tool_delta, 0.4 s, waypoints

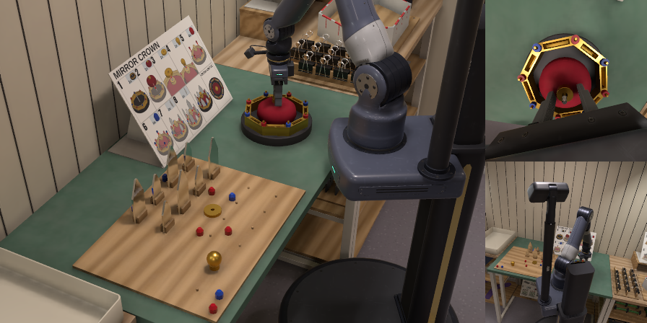R 98 1016 1731, 1 100 0, -4 0 100, 44. Base. Camera 1119, 0 59 81, 100 1 0

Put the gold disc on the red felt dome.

R501499490 B500500500
